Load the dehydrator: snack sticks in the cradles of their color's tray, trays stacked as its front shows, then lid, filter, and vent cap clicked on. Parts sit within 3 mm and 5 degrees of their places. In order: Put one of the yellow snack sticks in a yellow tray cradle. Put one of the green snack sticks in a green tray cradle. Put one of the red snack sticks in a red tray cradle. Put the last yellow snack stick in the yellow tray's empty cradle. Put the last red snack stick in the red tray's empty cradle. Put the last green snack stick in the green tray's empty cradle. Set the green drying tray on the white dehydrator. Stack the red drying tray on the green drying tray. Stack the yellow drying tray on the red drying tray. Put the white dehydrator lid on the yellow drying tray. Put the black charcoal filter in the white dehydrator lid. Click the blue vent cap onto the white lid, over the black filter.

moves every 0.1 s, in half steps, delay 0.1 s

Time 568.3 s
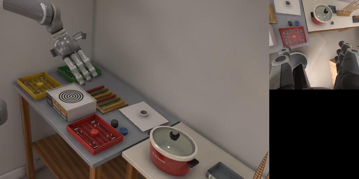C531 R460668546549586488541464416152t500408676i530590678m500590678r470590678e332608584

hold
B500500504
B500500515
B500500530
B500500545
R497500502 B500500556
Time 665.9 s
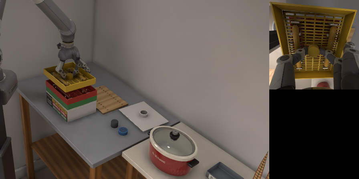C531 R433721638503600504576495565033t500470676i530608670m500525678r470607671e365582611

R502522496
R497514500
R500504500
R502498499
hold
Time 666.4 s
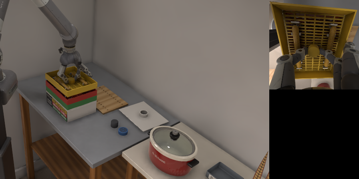C531 R435726636503600504576495565033t500470676i530608670m500525678r470607671e368585615

hold
R500498500500502500500
R500502500
R500512500503502500500
R499516498
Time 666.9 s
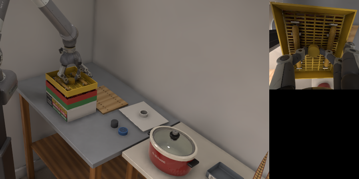C531 R435727637503600505576495564033t500470676i530608670m500525678r470607671e368585615

R499514498
R498510501t500513496m500481494r500498501
Rt500501500i500501500m500499500r500501500
R500500500t500499500m500502500r500501500
R500500500t500498500m500503500r500499500
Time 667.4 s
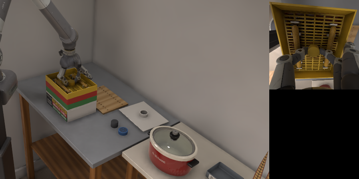C531 R435729637503600506577494564035t500468676i530607671m500527678r470608670e370586616

Rt500497500m500503500
Rt500497500m500503500r500499501
Rt500497500r500501499
Rr500500499
Rr500501499
R499490498t500501500
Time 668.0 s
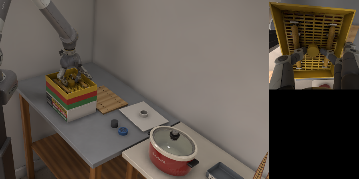C531 R435729637504600506577494564044t500464676i530607671m500531678r470606671e370586616

R497470500r500502498
R498454514504500495500i500518486m500498500r500519485
R499448543511500485500t500504499i500517487m500493498r500520485
R499460570515500479500t500508498i500510492m500489497r500514490
R500478592515500479500t500503500i500505496m500502500r500512489
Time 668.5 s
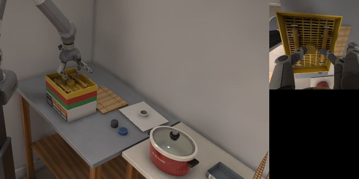C531 R435719643511599511576484563038t500465676i530620661m500527677r470617664e362581608

R501496600514500482500i500504496r500505496
R502510598513500483500r500505496
R501522573509500486500r500505496
R501532539506500491500r500503497
R501528512504500495500
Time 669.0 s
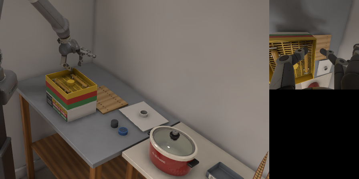C531 R435720666525595521573468561039t500468676i530624657m500530678r470623659e359584615

R501512502
R499502498
hold
hold
R502502499502500499500
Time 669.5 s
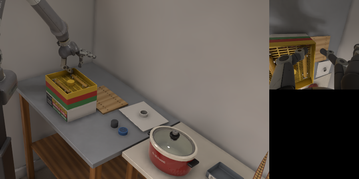C531 R435724667527594522572465560040t500468676i530625657m500530678r470625657e361585617

R503504498
R505502496
R505500496
R502500496
R502500496
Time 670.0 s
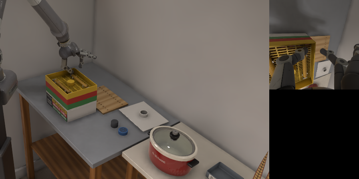C531 R436724667527593523572464560040t500468676i530625657m500530678r470625657e362585617

hold
R502498499
R500490500
R500482497
R516476481
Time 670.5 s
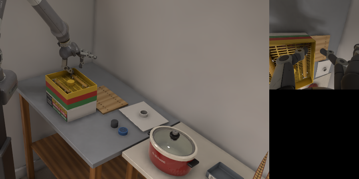C531 R436723666527593523572464560040t500468676i530625657m500530678r470625657e362585616

R530474463500498500500
R541480451
R544488448
R537496456
R529500464
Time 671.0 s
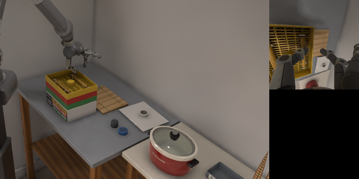C531 R445718656527593524571464560040t500468676i530625657m500530678r470625657e366581609

R518500480
R505500494
hold
hold
R506484498501508502500t500495500m500504500
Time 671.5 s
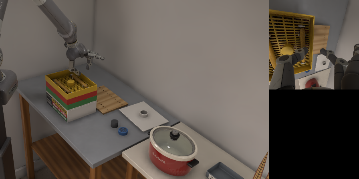C531 R449718652527593524571464560040t500468676i530625657m500530678r470625657e369581607

R512470496502516503500t500488500m500512500e480498502
R527470493505524506500e489504513
R546482489506530508500
R563496484506534508500
R570506481506534508500
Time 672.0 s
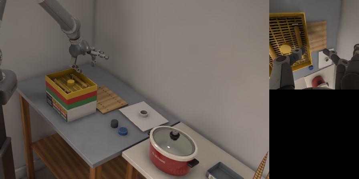C531 R457712649527594522584466543061t500457676i530625657m500542678r470625657e369583611

R572512480505534506500
R575516480505534504500t500499500
R579520480507534503500
R581524479507534503500
R581528479507534500500
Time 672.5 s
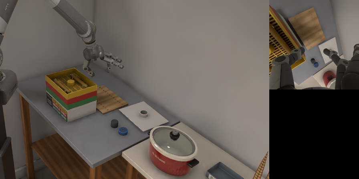C531 R475716645527595518594470514063t500456676i530625657m500542678r470625657e379591620

R581530479509534499500
R580532477509534499500
R581534476510534500500e556556526
R582536477510534500500e557558521
R584540479512534499500e559560514
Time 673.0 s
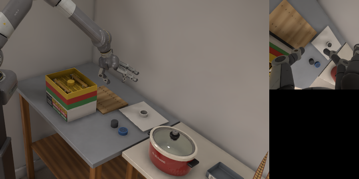C531 R498725638531594515594472480063t500456676i530625657m500542678r470625657e394605628

R581540479512534499500e559560507
R578542478513534501500e558564502
R576544479511532502500e560568498
R576546479512532503500e561572493
R572548480514532505500
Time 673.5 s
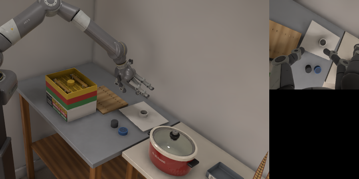C531 R521736632533593514583478448063t500456676i530625657m500542678r470625657e412624630

R568550481514532505500
R561550483514532505500
R552552487512530506500
R533546491511524505500
R516536495510518503500
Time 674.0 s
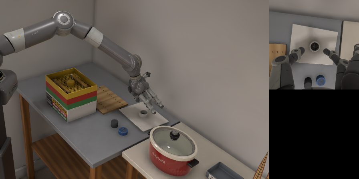C531 R538751628531594515564491424063t500456676i530625657m500542678r470625657e427645625

R506516501
hold
hold
R499500498
R499502498
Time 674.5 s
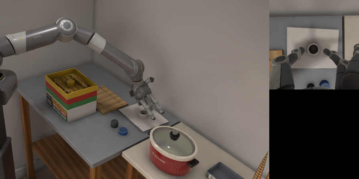C531 R541756627530594516558495418063t500456676i530625657m500542678r470625657e430650623

R499516498
R499532498
R500536500499502498500
R500528500
R498522501500500500500
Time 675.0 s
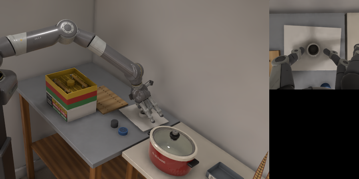C531 R541761627531594516557495418063t500456676i530625657m500542678r470625657e431653623

R500520500t500504500m500496500
R500512500t500505500m500495500
R500506500
Rt500505500m500495500
Rt500505500m500495500
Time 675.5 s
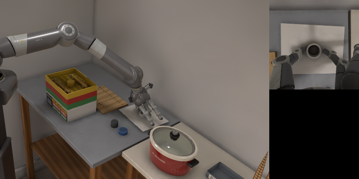C531 R541765627531594516557495418057t500459676i530625657m500538678r470625657e432656623

Rt500505500
Rt500505500m500495500
Rt500505500m500501500
Rt500509498i500497503m500486497r500497503
Rt500518495i500493506m500472491r500493506
R499500498t500525492i500493506m500460484
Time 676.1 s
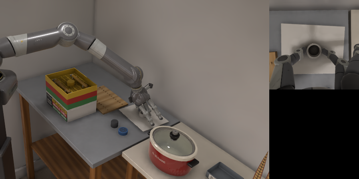C531 R541765627531594516557495418049t500463676i530624657m500535678r470625657e432656622

R499490498i500492506r500492506
R500476500t500526491i500492506m500460484r500492506
R501460502i500492506r500492506
R498452501i500492505r500492505
R497452500t500526492i500492505r500492505
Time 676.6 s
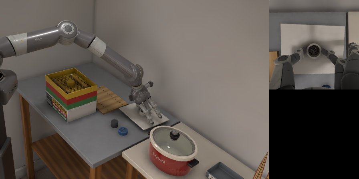C531 R541761627531594516557495418045t500464675i530613666m500533678r470613666e431653623

R500458500i500492505r500492505
R500476500i500492505r500492505
Ri500492504r500492505
hold
hold
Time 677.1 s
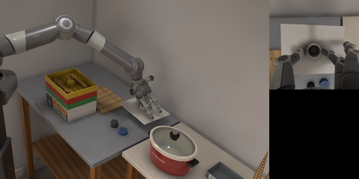C531 R540753627531594516557495418045t500464675i530601674m500533678r470601674e429648623

R499476498i500496502r500499500e494490505
R494452499e489476508
R484430502
R474416502500498500500r500498501
R458412503501498502500
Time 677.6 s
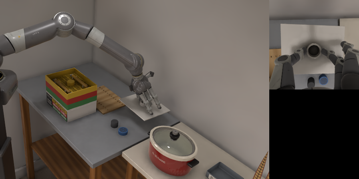C531 R539744627531594516557495418045t500464675i530595676m500533678r470598675e426642625

R443414507
R430424506
R419432507498498501500
R411444507
R407452508e421434513
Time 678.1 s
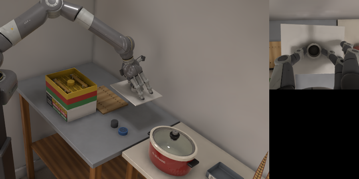C531 R523723628531594517558495419045t500464675i530594677m500533678r470596676e411620628

R403462509500498503500e420440509
R399470511e420440501
R398476510e419442497
R397480508498498501500e417446491
R397484508e418450485
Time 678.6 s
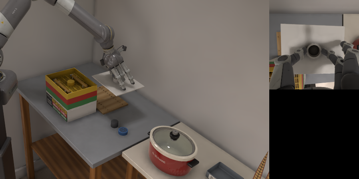C531 R496713631531594517559496419045t500464675i530594677m500533678r470596676e388602629

R395488509e417456481
R395492509500498503500e419458477
R395494509e421462473
R397498511
R397502511500498500500
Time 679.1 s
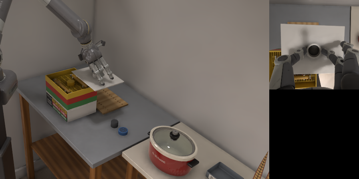C531 R468710633530594517560495420045t500464675i530594677m500533678r470596676e365589623

R395504509
R397508508500498503500e440470447
R407512508e454476450
R426516507498498501500
R455522506
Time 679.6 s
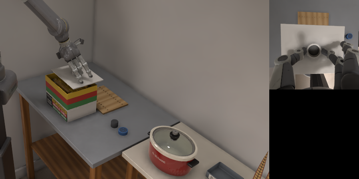C531 R440712635530594518561496421045t500464675i530594677m500533678r470596676e347581609

R480526502
R497518500
hold
hold
hold
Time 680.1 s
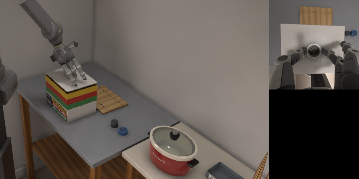C531 R434717636530594518562495421045t500464675i530594677m500533678r470596676e347580609

R500508503
R501518502501498502500
R502518499
R500514497t500520495m500469490
Rt500507499m500489498
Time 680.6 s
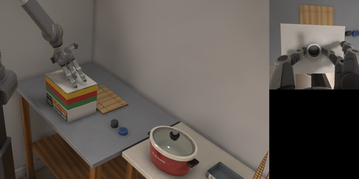C531 R434720636529594518562496422045t500464675i530594677m500533677r470596676e350580609

Rt500499500m500501500
R498502501500500500500t500498500m500502500
Rt500497500m500503500
R500502500t500496500m500503500
Rt500496500
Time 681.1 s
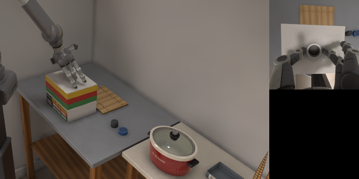C531 R434720636529594519562496422051t500462675i530594677m500536678r470596676e351580609

Rt500496500
Rt500496500
R498498501
R498480501t500497500
R505458496500504500500t500498501i500530480r500529481
R528448484502514506500t500503500i500529482m500495499r500527482
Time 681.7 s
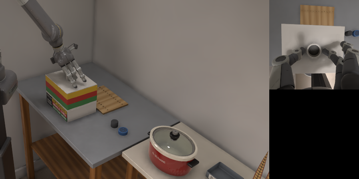C531 R434719636529594518562496422057t500458675i530594677m500538678r470596676e349580608

R553452471503522510500t500503500i500525483m500499500r500524483
R575472460503524510500i500508494m500495500r500508494e525526551
R585492453501526509500t500501500i500503497m500502500r500503497e544540574
R586506452501526504500m500502500r500501499e564538565
R586518452500524500500
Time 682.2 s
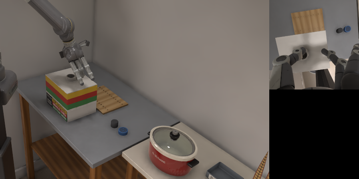C531 R449709627525596515546502411052t500460675i530624658m500535678r470624658e352585618

R588526451502524499500
R588532451502524499500i500503497
R584540452502522496500i500503497
R580548454501522494500
R579554455498524494500i500503497
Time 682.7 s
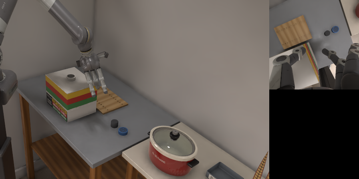C531 R473717614527596510525503403054t500460675i530619662m500537678r470625657e375596628

R575560460494522492500i500503497
R569570465493522493500i500503497
R560578467493522493500i500503497
R550586474494520495500
R539592479495516496500e550586525
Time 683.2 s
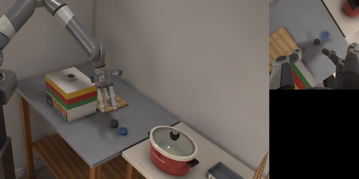C531 R493736603532595500504498400054t500460675i530617664m500537678r470625657e396615636

R523582488498512497500
R512564496499508496500
R503538500i500506495
hold
R498500501
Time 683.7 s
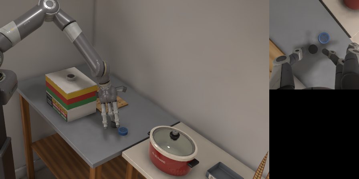C531 R500755599533594495493497400054t500460675i530616664m500537678r470625657e406631640

Ri500505496
Ri500505496
R500512503500502500500i500505496
R500528503i500504496
R498534501
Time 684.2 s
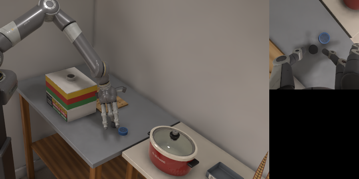C531 R499756600534594494493497400054t500460675i530622660m500537678r470625657e406632640

R500528500
R499524498
R499520498t500501500m500499500
R500512500t500504500m500496500
R498506501
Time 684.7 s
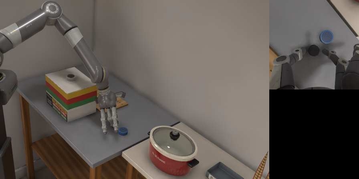C531 R499764600534594494493496400054t500460675i530624657m500537678r470625657e409637641

R498502501t500504500m500496500
Rt500504500m500496500
Rt500504500m500496500
Rt500504500m500496500
R500500500t500504500m500496500
